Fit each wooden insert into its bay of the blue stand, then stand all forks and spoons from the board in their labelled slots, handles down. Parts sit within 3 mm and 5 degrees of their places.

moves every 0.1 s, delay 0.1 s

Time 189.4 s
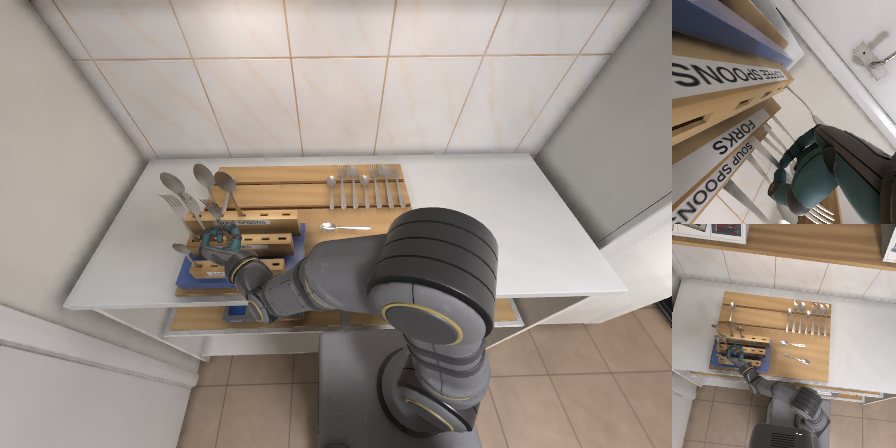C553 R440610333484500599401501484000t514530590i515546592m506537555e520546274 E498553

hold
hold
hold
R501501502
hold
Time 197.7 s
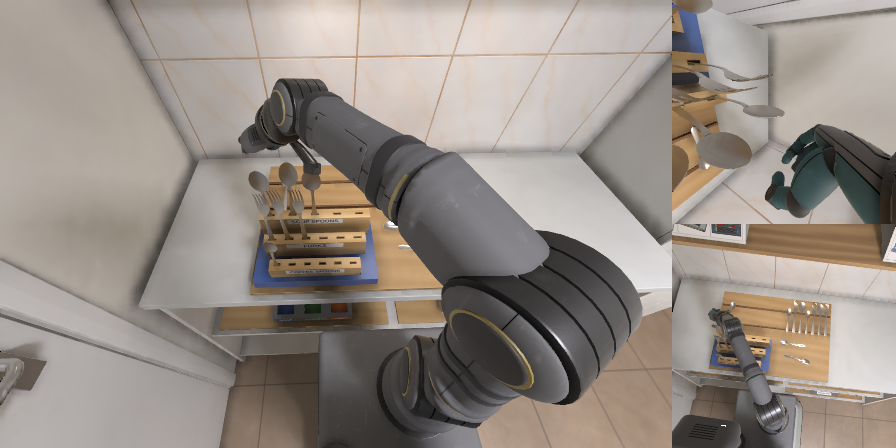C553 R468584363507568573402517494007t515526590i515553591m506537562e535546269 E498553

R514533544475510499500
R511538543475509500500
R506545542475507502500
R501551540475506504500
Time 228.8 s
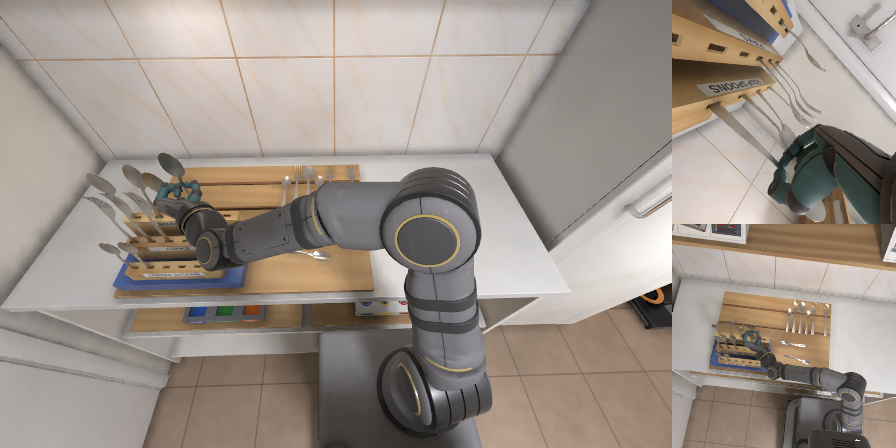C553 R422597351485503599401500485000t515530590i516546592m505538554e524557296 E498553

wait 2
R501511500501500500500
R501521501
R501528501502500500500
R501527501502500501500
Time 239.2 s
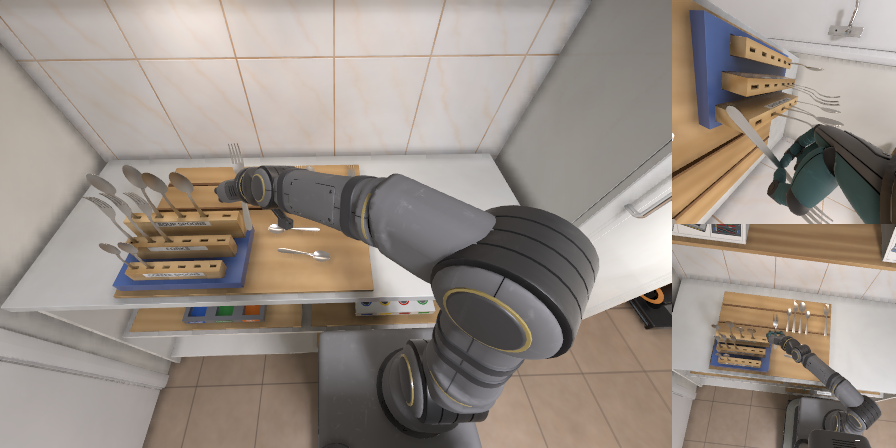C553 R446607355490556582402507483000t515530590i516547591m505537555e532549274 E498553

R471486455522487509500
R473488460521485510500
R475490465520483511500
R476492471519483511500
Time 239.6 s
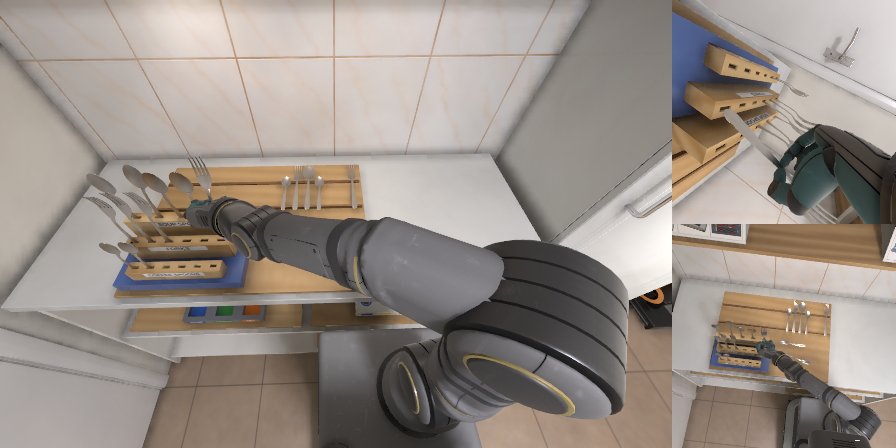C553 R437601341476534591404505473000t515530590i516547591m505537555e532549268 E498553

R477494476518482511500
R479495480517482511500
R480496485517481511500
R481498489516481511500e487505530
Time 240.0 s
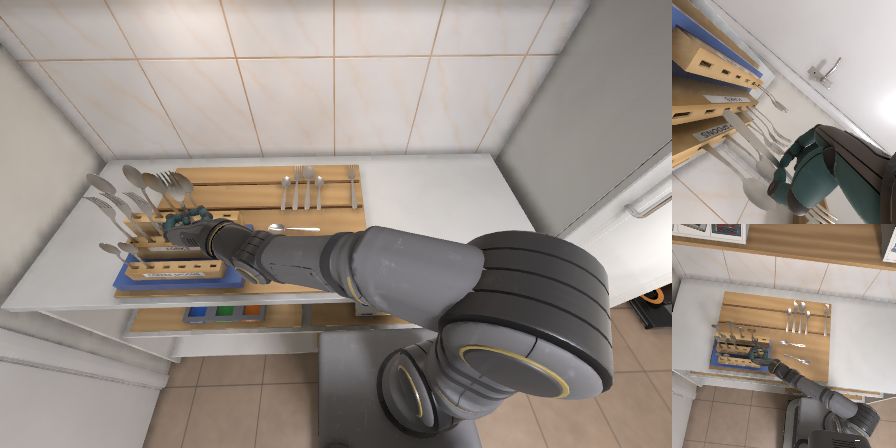C553 R429598332457512589410501456000t515530590i516547591m505537555e531549271 E498553

R482499494516480511500
R482500498516481511500
R484502502516482510500
R487505504514485509500
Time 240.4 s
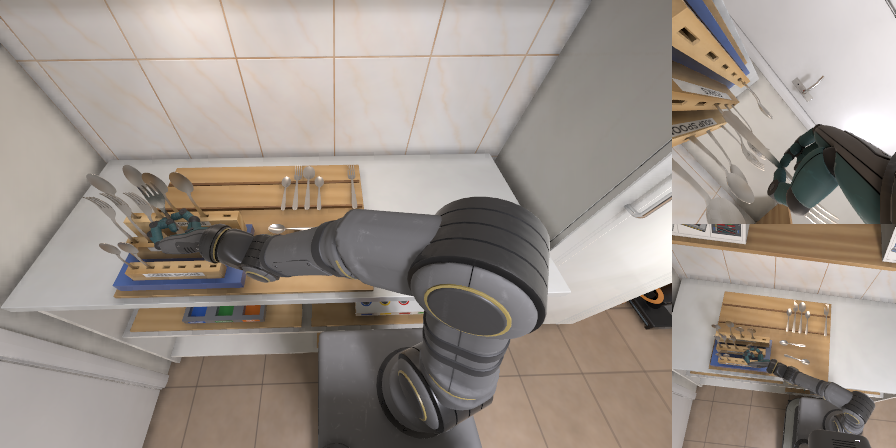C553 R424591326440491579420501439000t515530590i516547591m505537555e529544277 E498553

R492510505510490506500
R496515506506494504500
R499513505
hold
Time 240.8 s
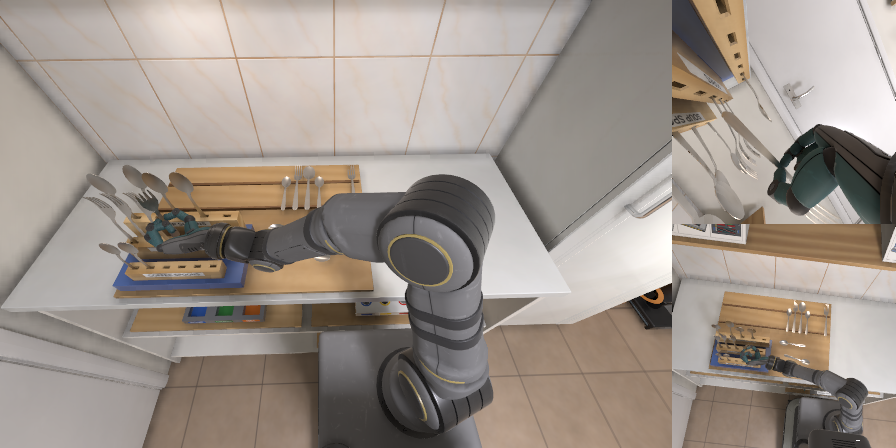C553 R420593326431477569429503430000t515530590i516547591m505537555e525548287 E498553

hold
hold
hold
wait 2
R502499501
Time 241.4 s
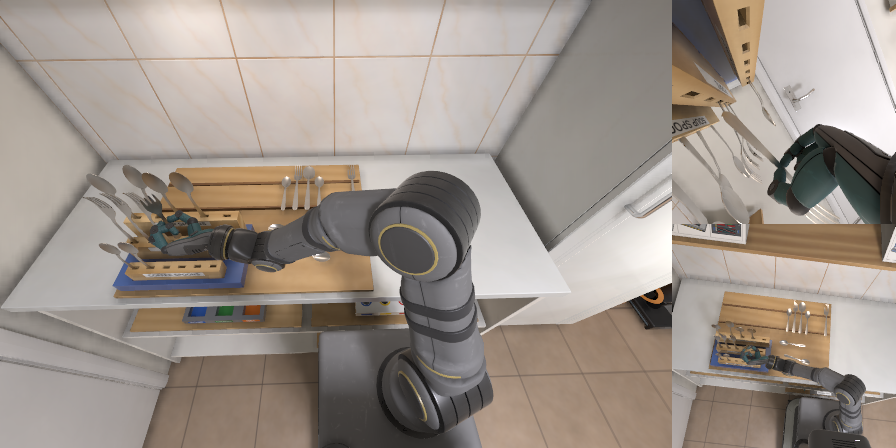C553 R420595327431475568430503429000t515530590i516547591m505537555e524550289 E498553

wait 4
R499498502498507499500
R497498503495514498500
R496497504493519496500
R496498504492521496500
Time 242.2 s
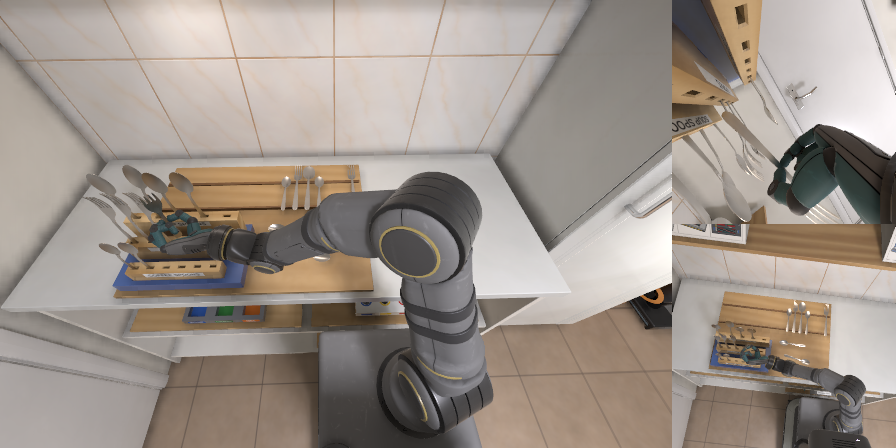C553 R420595328434477572426503433000t515530590i516547591m505537555e524549288 E498553

R496498504492522496500
R495498504492522496500
R495498504492522496500
R495497505492522496500
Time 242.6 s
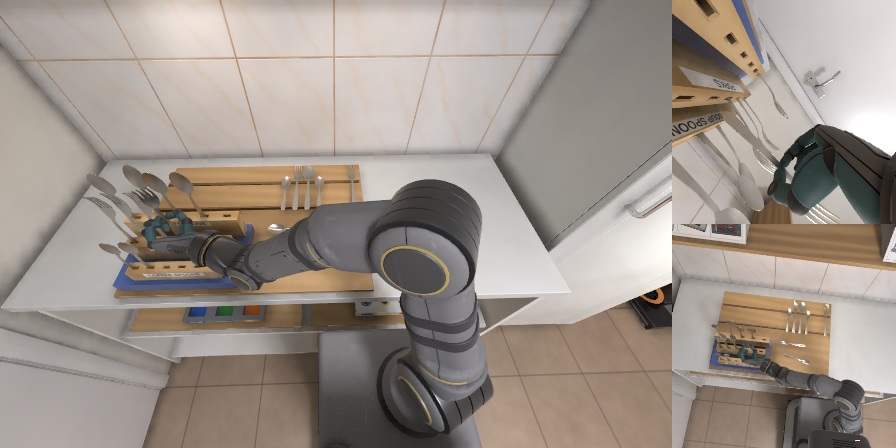C553 R419594330451486586413501451000t515530590i516547591m505537555e522548284 E498553

R495497505492522496500
R495498505492522496500
R495498505492522496500
R495499505492522496500i501496498
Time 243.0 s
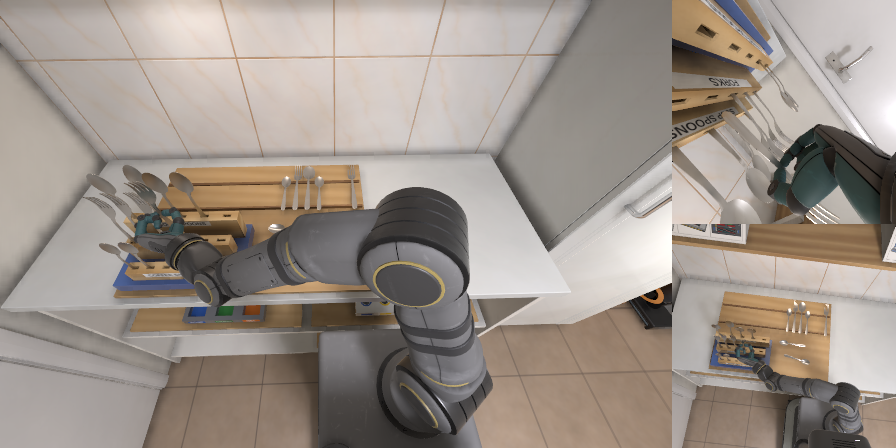C553 R417594331472494596404502472000t515530590i516547591m505537555e519548282 E498553

R497499504493516497500
hold
R501499502498504499500
hold
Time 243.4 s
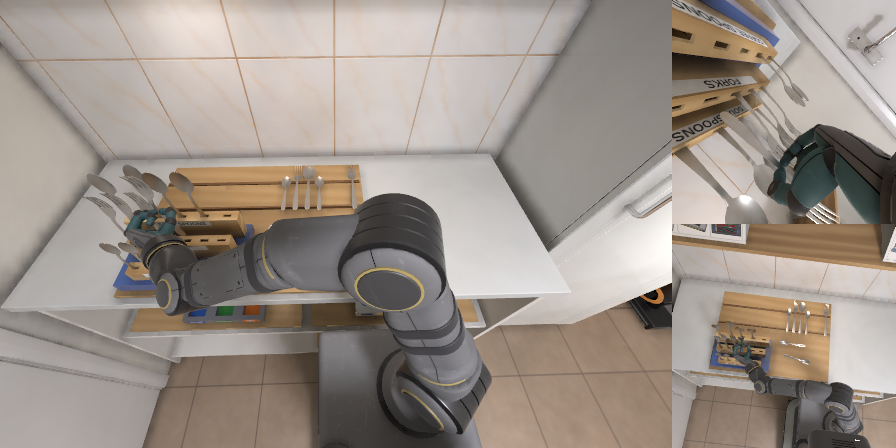C553 R416594333490502600401504490000t515530590i516547591m505537555e515550282 E498553

R501500501
hold
hold
R501504501500503502500
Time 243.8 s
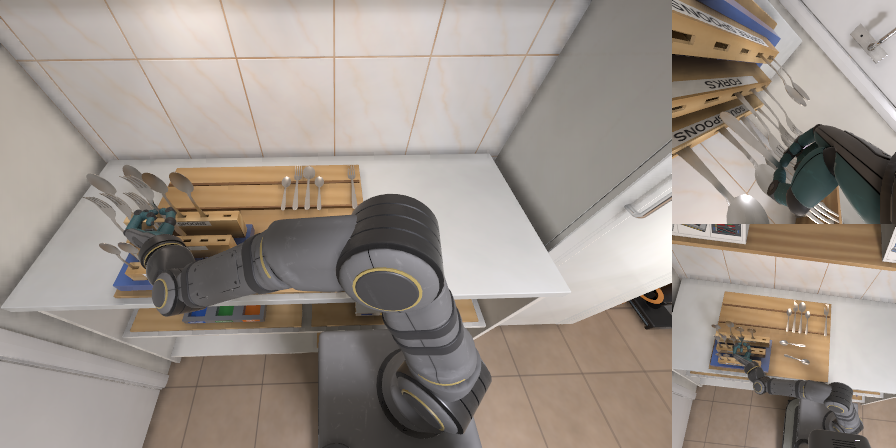C553 R416594333492503600400504492000t515530590i516547591m505537555e515550282 E498553

R501508502499505504500
R501510502
R501509501500503503500
R501509500
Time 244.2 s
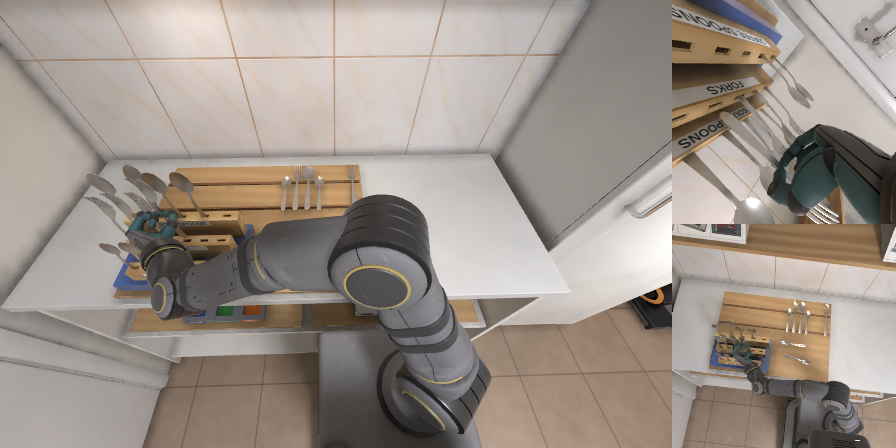C553 R417596333496503600400501495000t515530590i516547591m505537555e513551283 E498553

R501508500
hold
hold
hold
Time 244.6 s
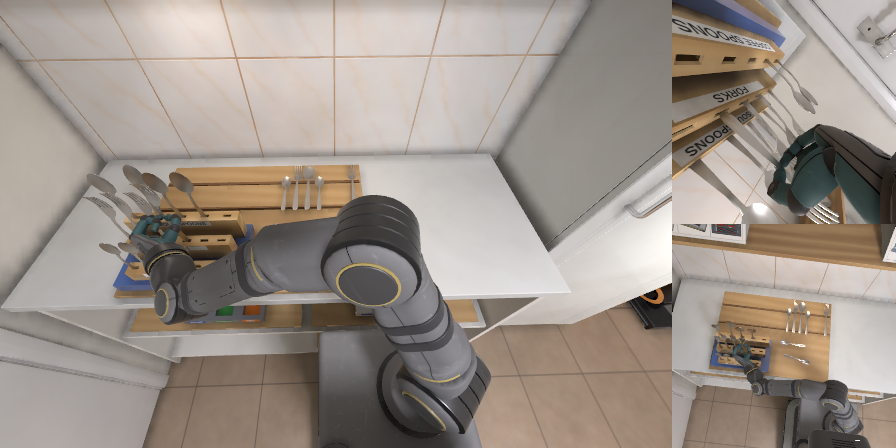C553 R417599333496502600400501496000t515530590i516547591m505537555e511553284 E498553

hold
R501511501
R501521501501500500500
R501528501502500500500
R500527501503500500500
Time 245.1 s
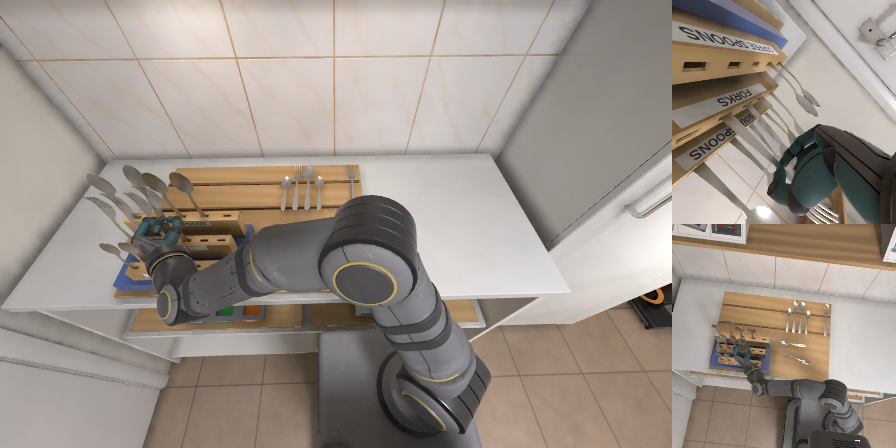C553 R417601333496502600400500496000t515530590i516547591m505537555e510553284 E498553

R501521501
R501514500
R501508500499500500500
R501504501498500500500
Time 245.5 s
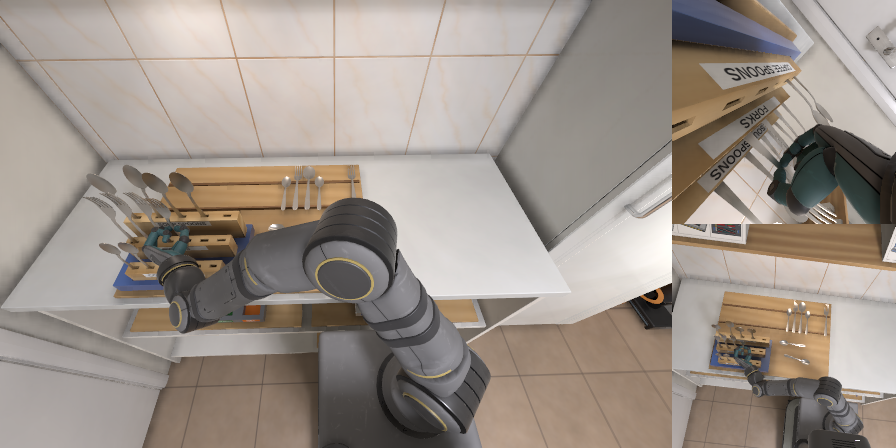C553 R416609333496500600400501496000t515530590i516547591m505537555e506557287 E498553

R501501501
R501500501498500500500
hold
hold
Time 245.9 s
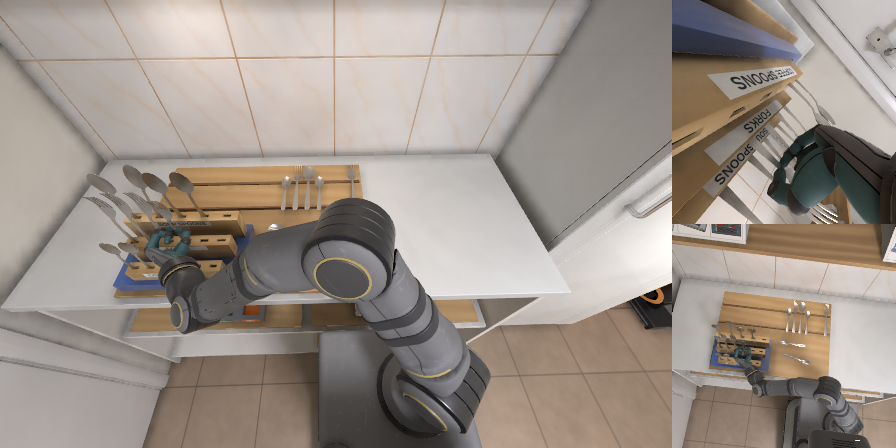C553 R416610333496501600400501496000t515530590i516547591m505537555e506557287 E498553

hold
R501499500
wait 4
Rt500501500i500498499
Rt500501500i500499500
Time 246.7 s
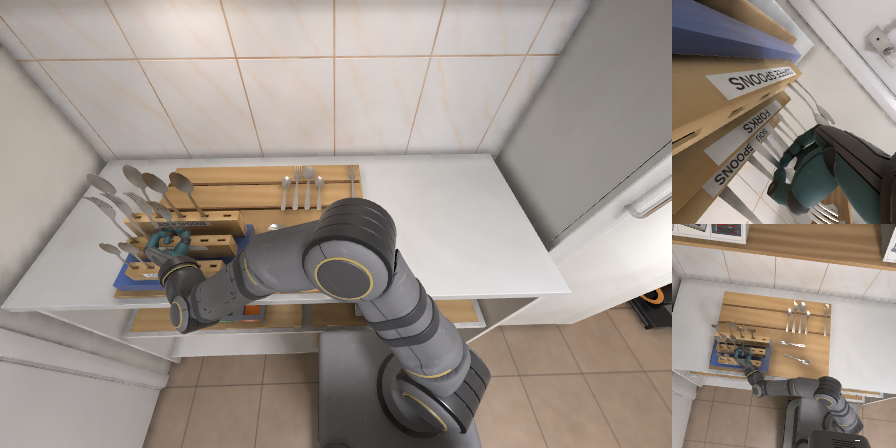C553 R417610333496502600400501496000t515530590i516547591m505537555e506557287 E498553

Rt500499500i500501500
Rt500498500i500502500
Rt500497500i500503500
Rt500496500i500503500
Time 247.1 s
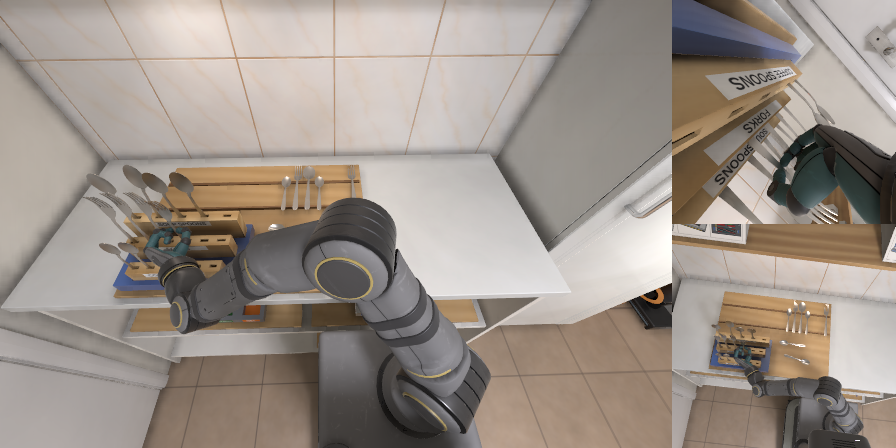C553 R417610333496502600400501496001t515529590i516548591m505537555e506557287 E498553

Rt500498500i499505500m500499503
Rm500500505
Rt500499500m500500505
Rm500500504
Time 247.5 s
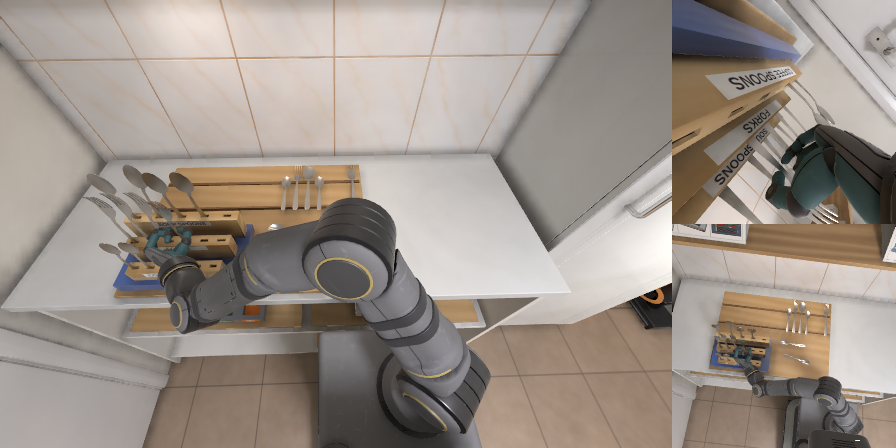C553 R416610333496502600400501496006t515526590i515553592m505537559e506557287 E498553

hold
Rm500500502
Rm500500501
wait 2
R502499500
R503499500
hold
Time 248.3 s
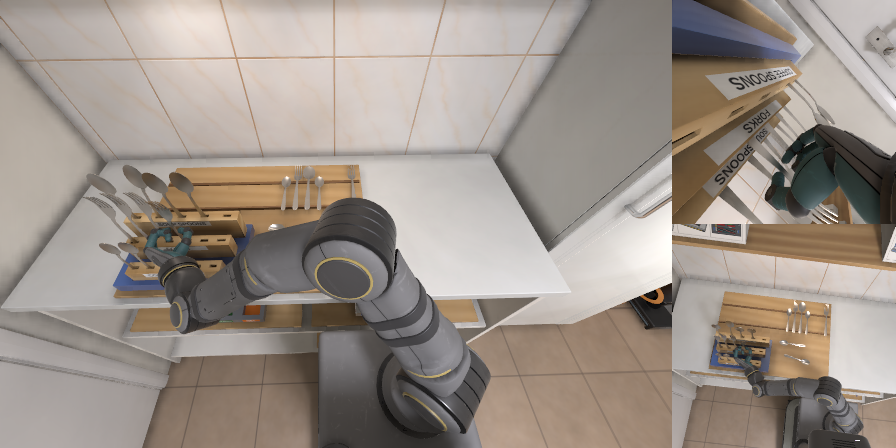C553 R417610333496502600400501496007t515525590i515553592m505537562e506557287 E498553

R503500501
hold
hold
hold
R501499497
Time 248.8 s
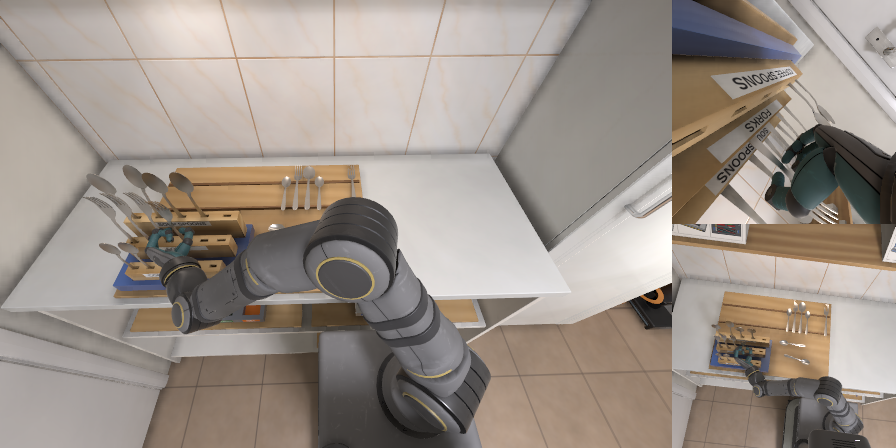C553 R417610333496502600400501496007t515525590i515553592m505537562e507556287 E498553

R500499493
R500499486
R502499482499500500500
R510498485494500500500
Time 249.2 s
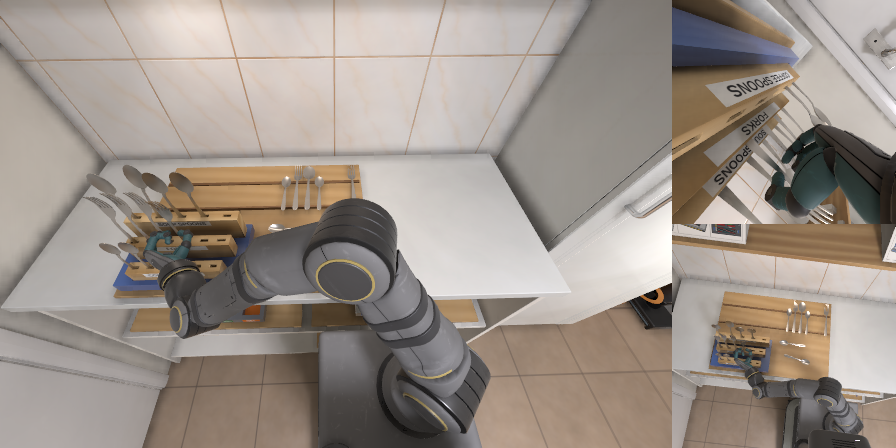C553 R417610331496502600400501496007t515525590i515553592m505537562e506556286 E498553

R521498494488500500500
R535498508482500501500
R546498520479501501500
R552498530476502501500
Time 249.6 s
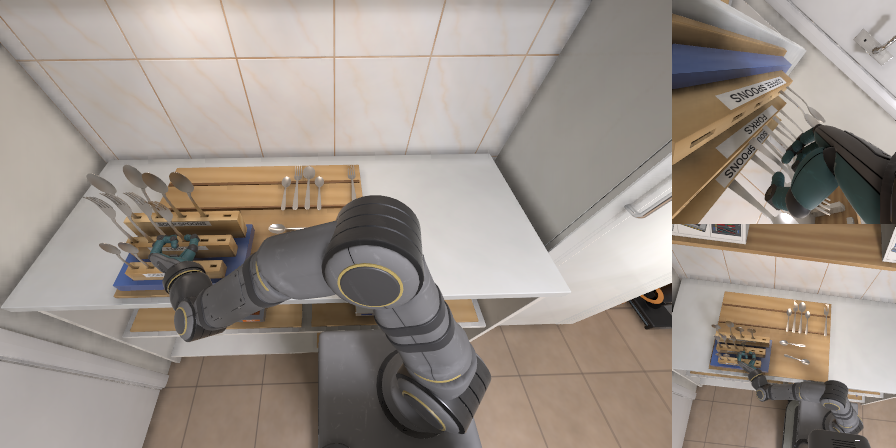C553 R423610329496514599400500496007t515525590i515553592m505537562e511552283 E498553

R554499537475503501500
R553500543475504502500
R550502547475505502500
R547504550474505502500
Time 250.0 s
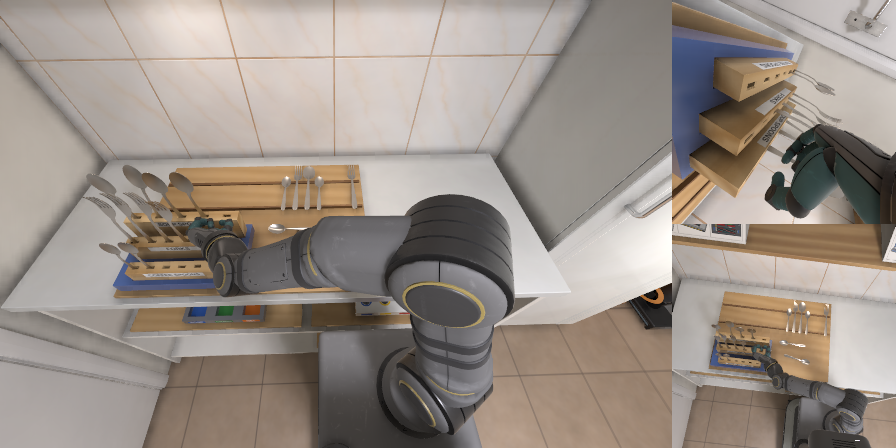C553 R439610340498538592400498499007t515525590i515553592m505537562e525545277 E498553

R545506553474505501500
R543508555474504501500
R542510556475504501500
R541514556475503502500
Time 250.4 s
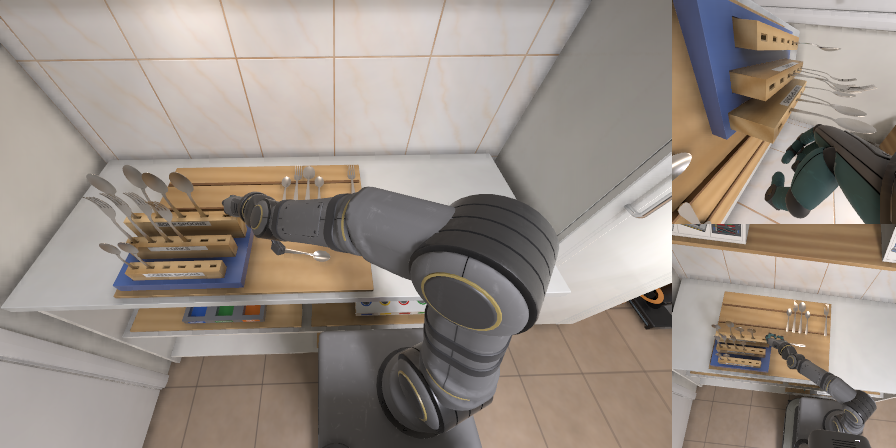C553 R452613355501562579400497504007t515525590i515553592m505537562e531544276 E498553

R541517555475502502500
R541519553474500502500
R541521551474499502500
R542523547475497502500
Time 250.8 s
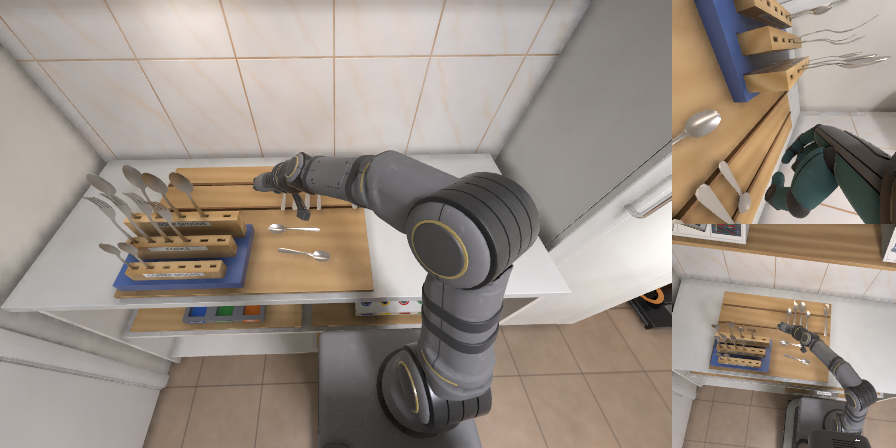C553 R464619372502581559400497507007t515525590i515553592m505537562e532546286 E498553

R542525543475496502500
R542525538476494502500e504532548
R541526533476493502500
R539525528476493502500
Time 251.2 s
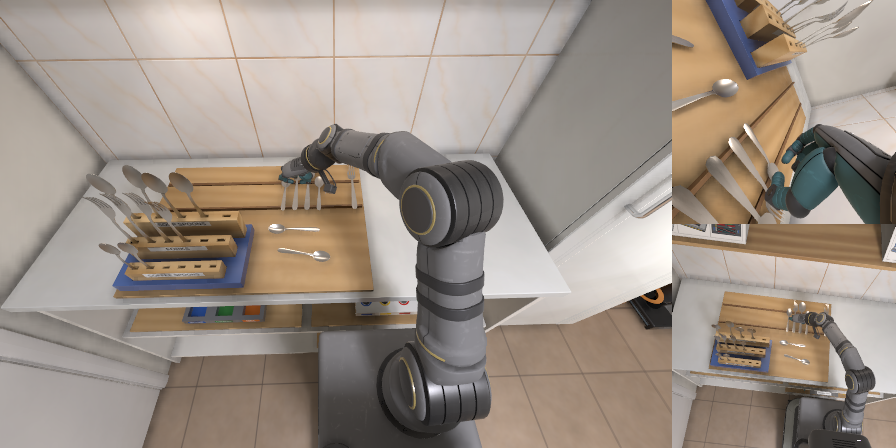C553 R477627384498593536400496504007t515525590i515553592m505537562e534554300 E498553

R535524522476493502500
R528521516478495502500
R520519510481496502500
R512519505487498501500
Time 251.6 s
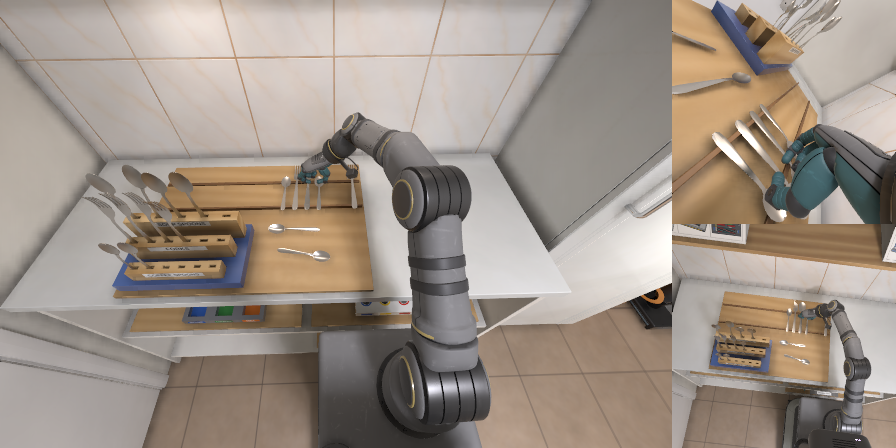C553 R484640394494599512400494498007t515525590i515553592m505537562e533573318 E498553

R506519502
R502514501
hold
hold
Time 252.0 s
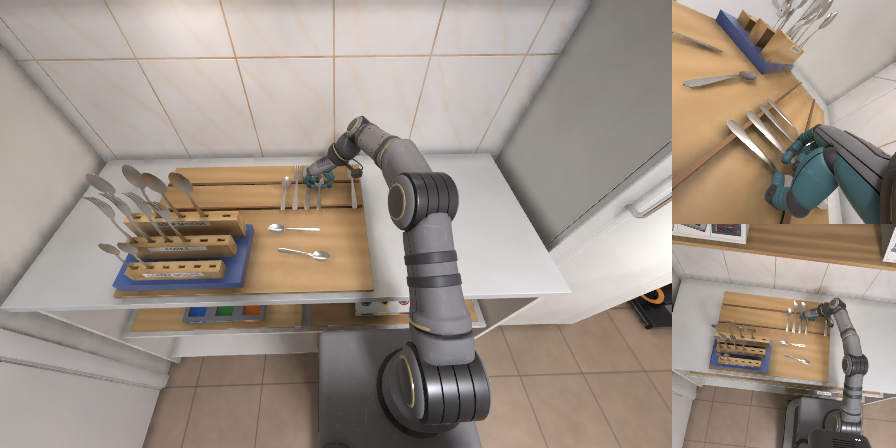C553 R486646394493600503400493497007t515525590i515553592m505537562e533581323 E498553

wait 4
R500500499
hold
hold
hold
R501502497t500502500i500497500
R501505494500499500500t500504500i501495500
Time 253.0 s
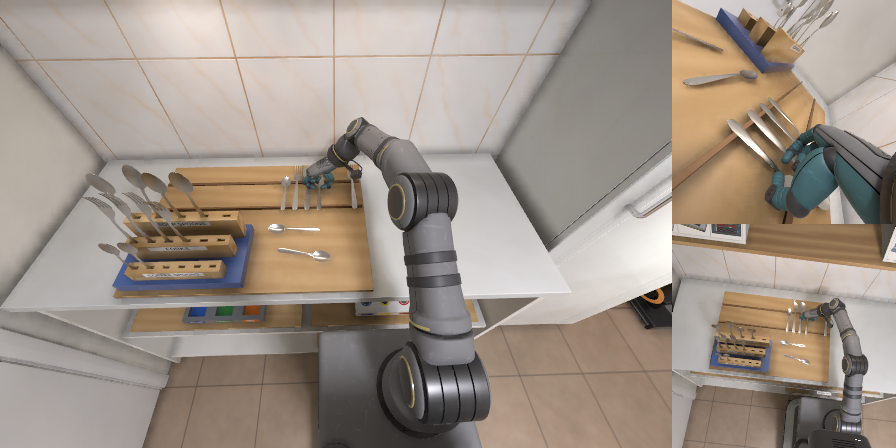C553 R486646394493600503400493497007t515525590i515553592m505537562e533581323 E498553

R501505494
Ri501495500
Rt500502500i500495500
Rt500502500i500495500
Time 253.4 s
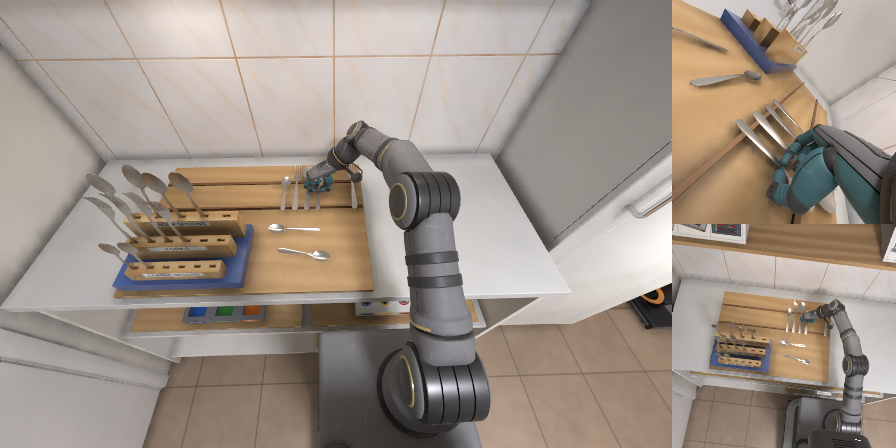C553 R486648393493600503400493496001t515529590i516548592m505537562e534580323 E498553

R501500500t500498501i500499500
Rt500500499i500498498
Rt500502498i500497497m500500497
Rt500504498
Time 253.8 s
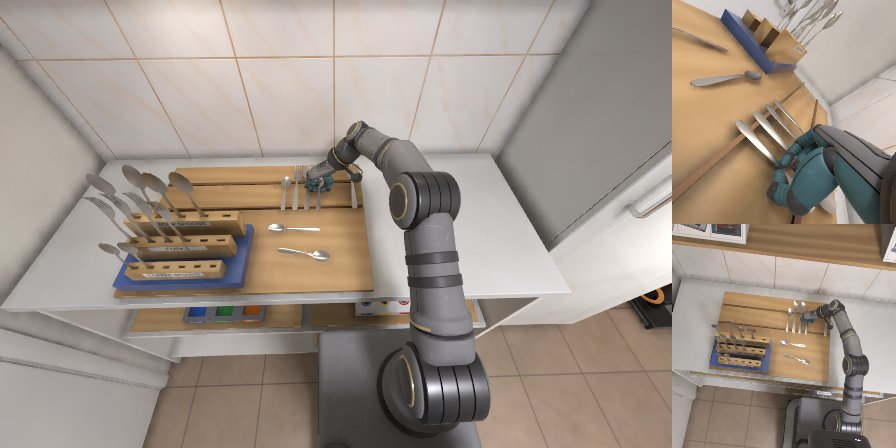C553 R486648393493600503400493496000t515529590i516546591m505537562e534580323 E498553

Ri500497499
Rm500500497
R501499500
R501496500m500500497
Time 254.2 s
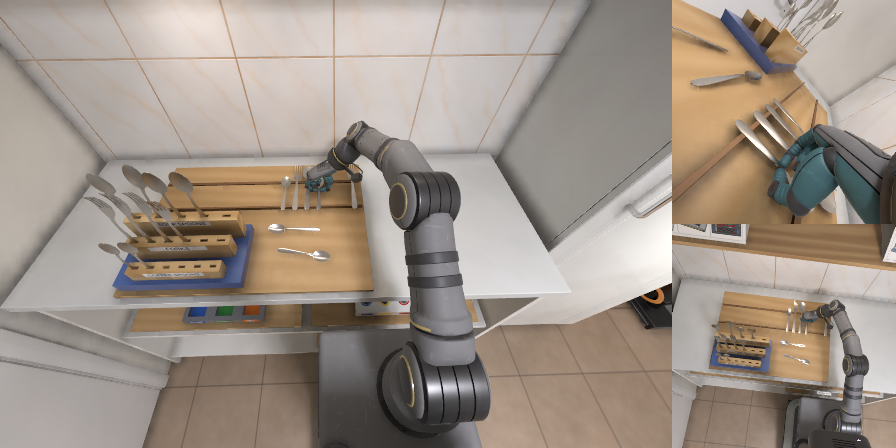C553 R486648393493600503400493496000t515530590i516545591m505537558e534580323 E498553

R500492500
R499484499502500500500
R495476496506500500500
R486469488512500499500
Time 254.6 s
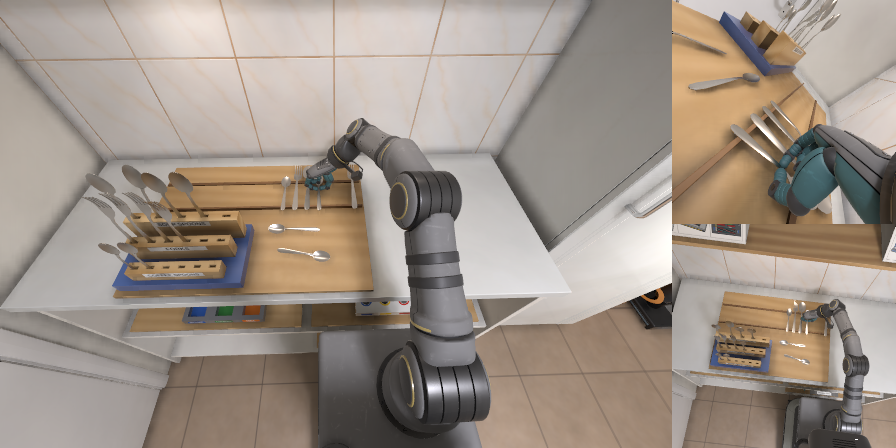C553 R486645393493600504400494496000t515530589i516545591m506537556e534579322 E498553

R476465479518501497500
R467465469522501496500
R461466461525500496500
R459467455525500497500
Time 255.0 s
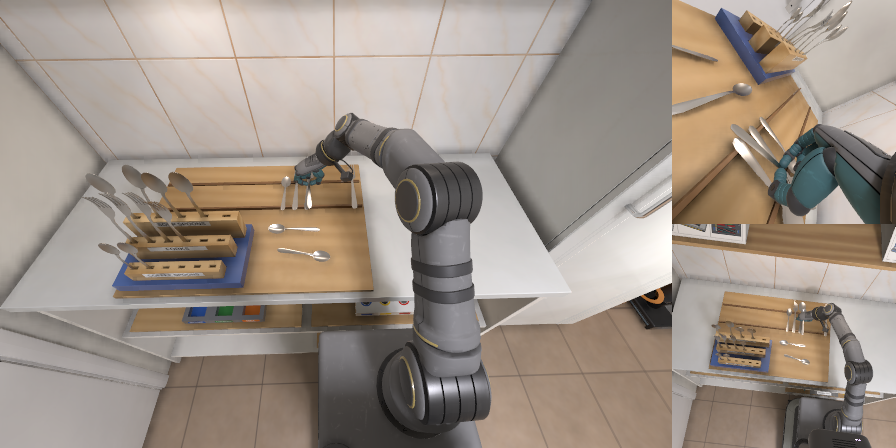C553 R479635387496598522400497496000t515530589i516545591m506537556e533568313 E498553

R458468451526499497500
R459469448525499498500
R459471445525497499500
R460472443525497501500
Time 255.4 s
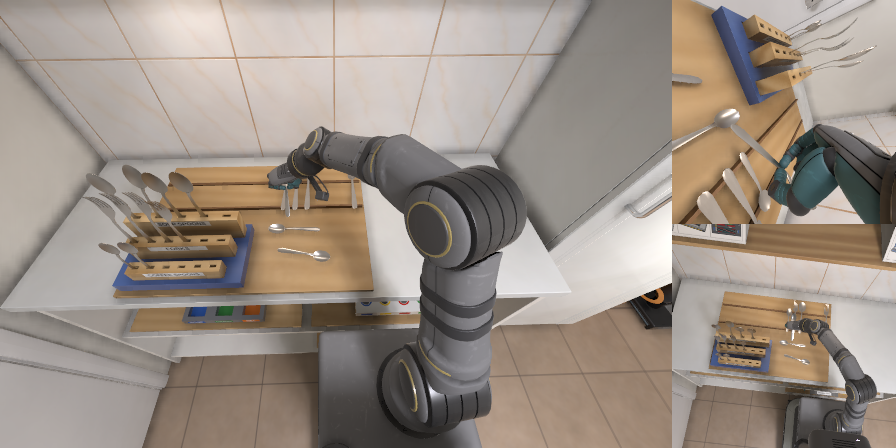C553 R466625373498588547400501495000t515530589i516545591m506537556e531555295 E498553

R460472442525496502500
R460473442525495503500
R461475443525495503500
R462478446524495503500
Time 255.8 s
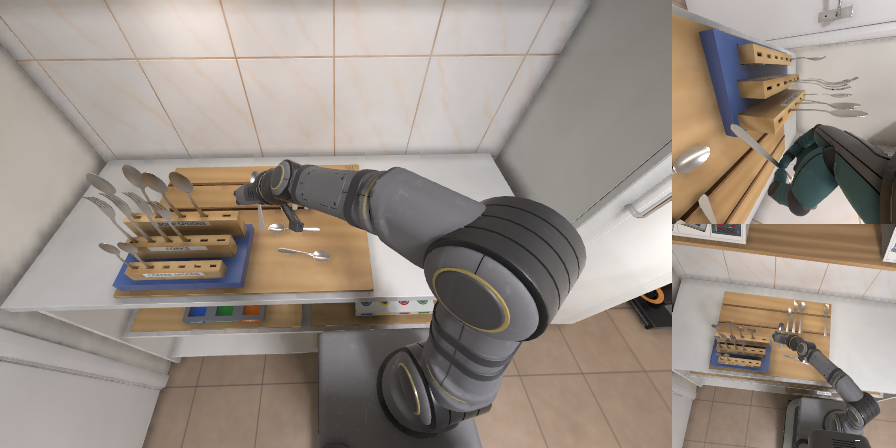C553 R453616356494572569400500491000t515530589i516545591m506537556e532550279 E498553

R462480448524495504500
R461482450524495504500
R459483451524494505500
R457485453524494505500
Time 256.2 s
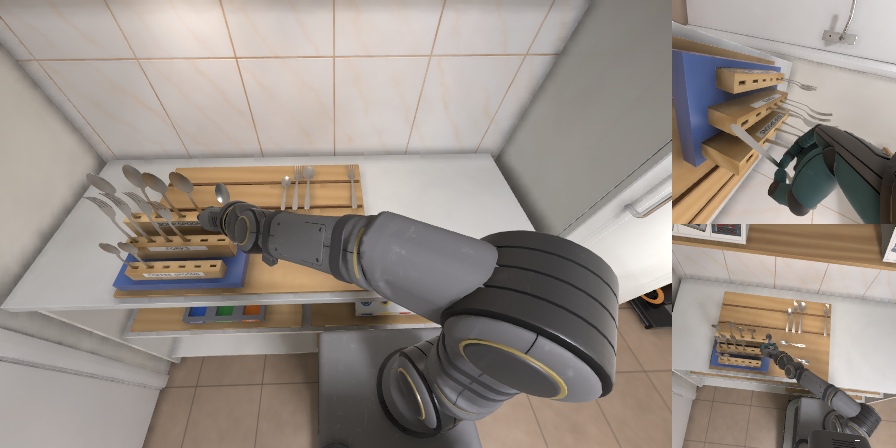C553 R441610341488552585401500486000t515530589i516545591m506537556e532549270 E498553

R456487455525495505500
R455491459525495505500e475506524
R455493462525496505500
R455497467526496505500
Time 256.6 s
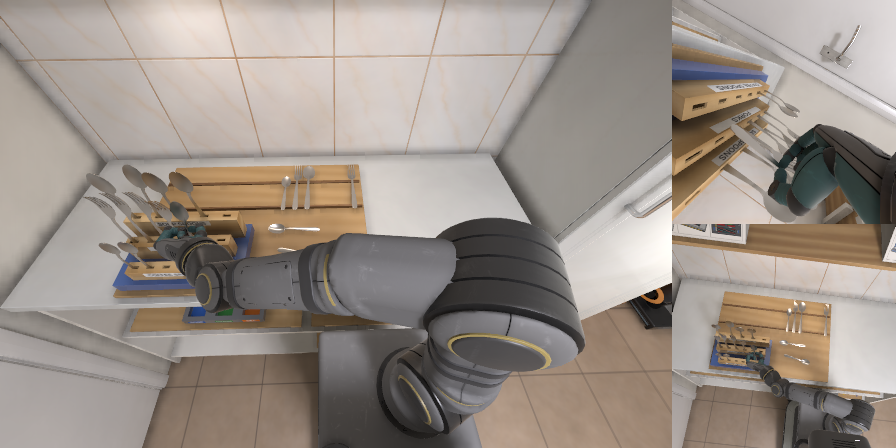C553 R427605328481528594402499480000t515530589i516545591m506537556e529549273 E498553

R456501471526497504500
R459505476526498504500
R463508481526498504500
R471512487524498504500
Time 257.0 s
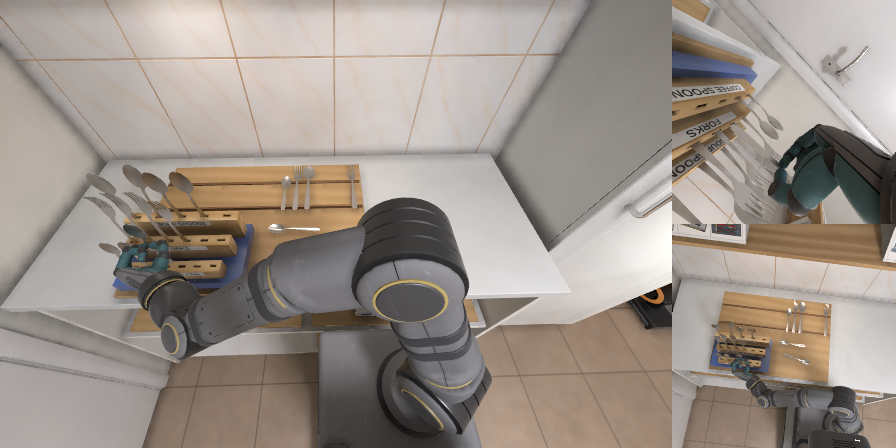C553 R413604319477501597403501477000t515530589i516545591m506537556e515555283 E498553

R480514494522498503500
R488517499516499502500
R495519503
R498515503
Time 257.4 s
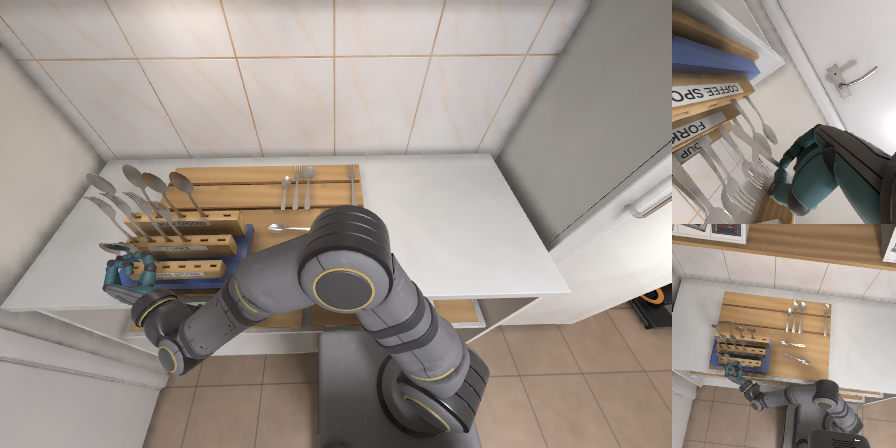C553 R406608316476479595403503476000t515530589i516545591m506537556e503563288 E498553

hold
hold
hold
R501500501
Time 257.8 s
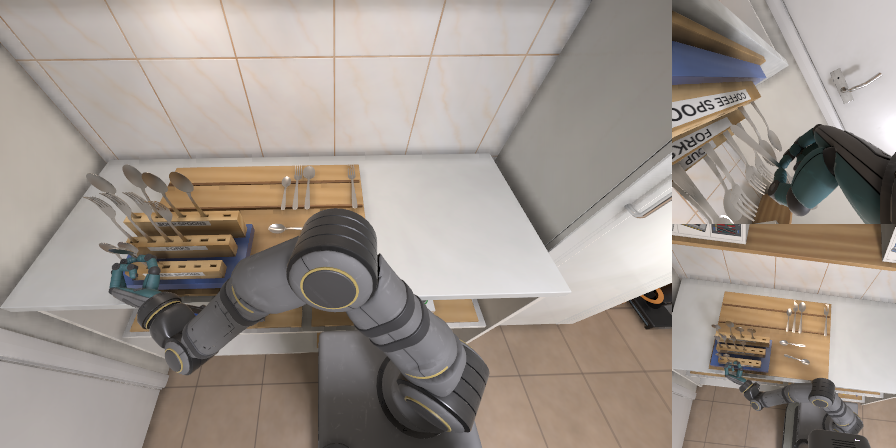C553 R406611317476477594403503476000t515530589i516545591m506537556e500566289 E498553

hold
hold
hold
hold
R502499502
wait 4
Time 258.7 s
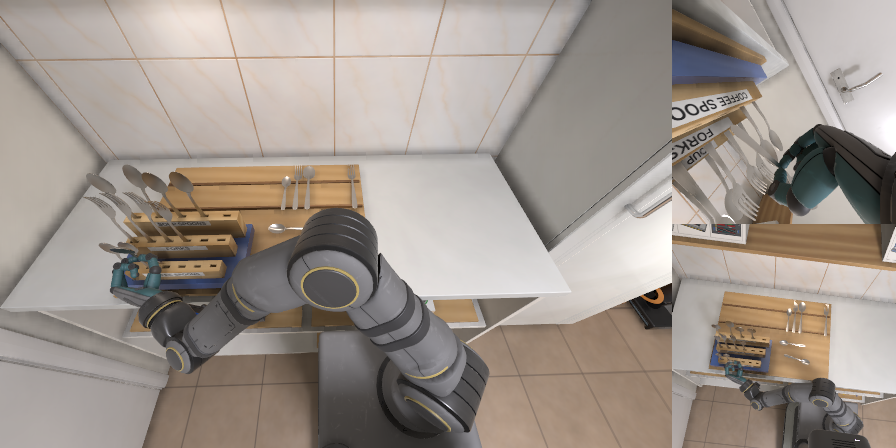C553 R406611317476477594403503476000t515530589i516545591m506537556e500566289 E498553

R500499505494503500500
R499498509488506499500
R499497513483509499500
R499496514481509499500
R499497510485507499500
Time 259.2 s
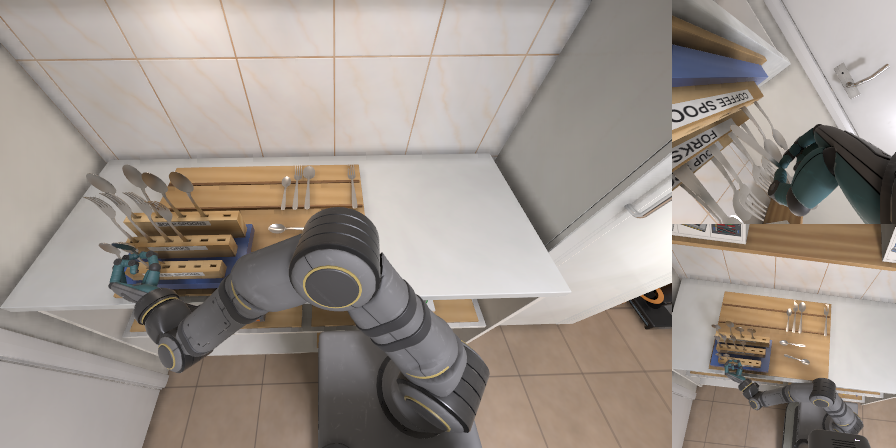C553 R406611319481486597402502481000t515530589i516545591m506537556e501565289 E498553

R500498506
hold
hold
hold
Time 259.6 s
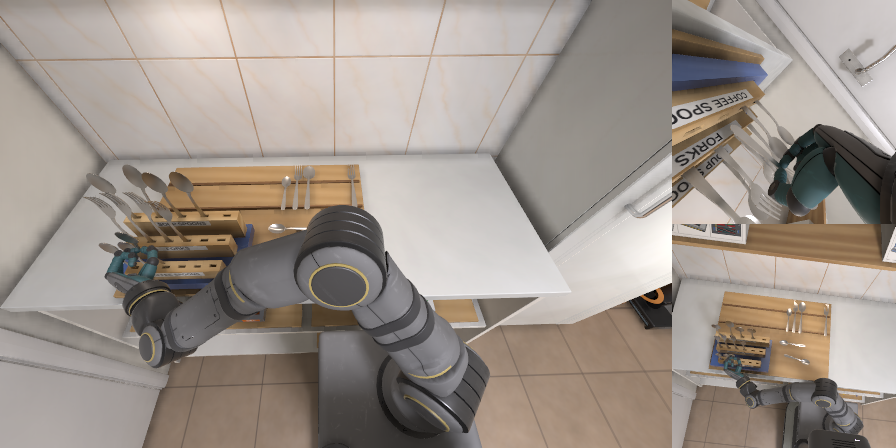C553 R405611322486498599401501486000t515530589i516545591m506537556e502564289 E498553

hold
R501503501500499502500
R501506501500498504500
R502509501500497504500
R502509500
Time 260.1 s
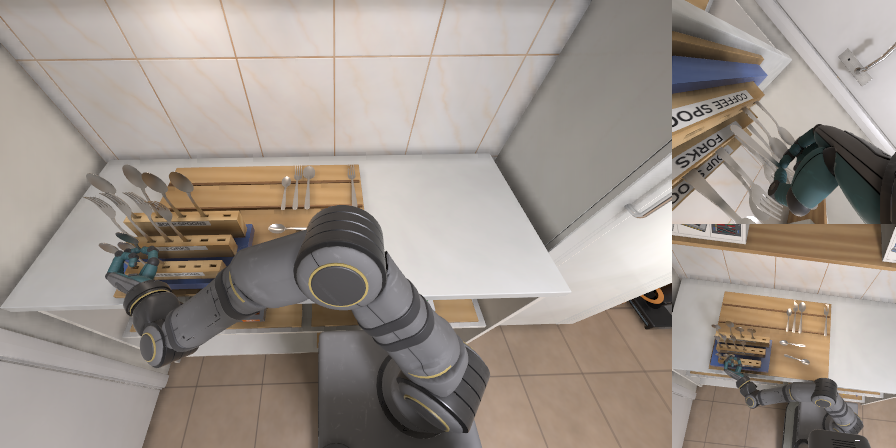C553 R405612322486498599401500486000t515530589i516545591m506537556e502565289 E498553

R501508501
R501507502499500500500
R501505502499500500500
hold
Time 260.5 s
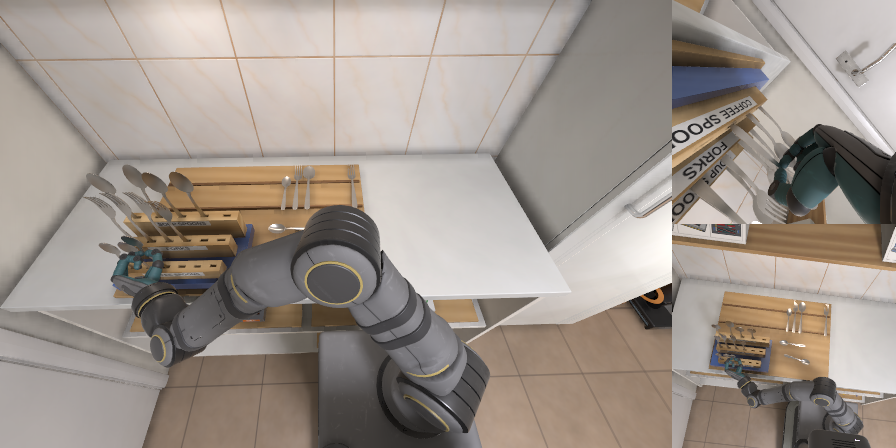C553 R406615322484498599401497484000t515530589i516545591m506537556e501566290 E498553

R501501501
hold
hold
hold
R501507502498500500500
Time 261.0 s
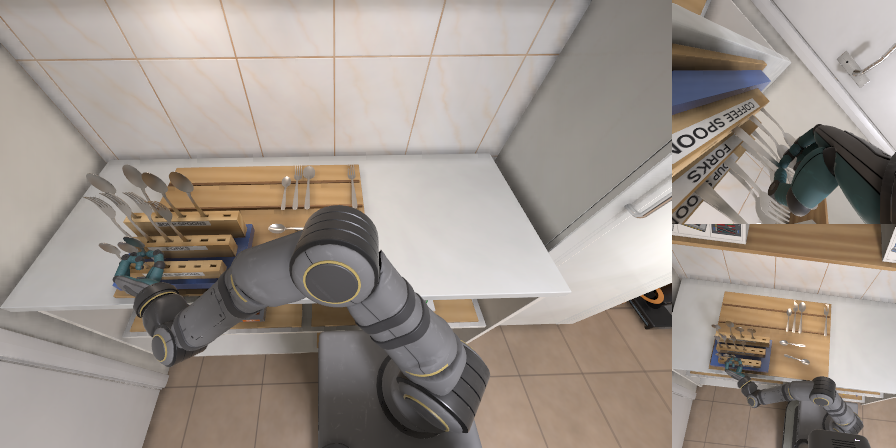C553 R406616322484499599401497484000t515530589i516545591m506537556e501566291 E498553

R500515504496500500500
R500520504497500500500
R501519503499500500500e492511508
R501515501501500500500
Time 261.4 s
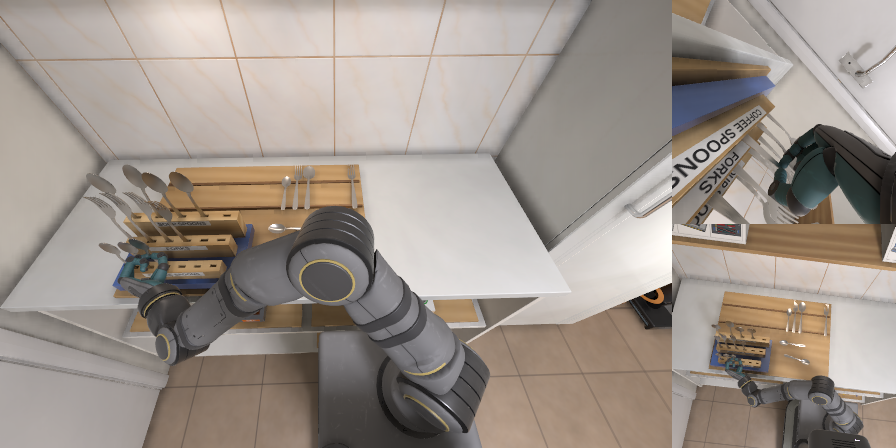C553 R405620323484502599401497484000t515530589i516545591m506537556e500567291 E498553

R501511501
R501507500499500500500
R501503500497500500500
hold
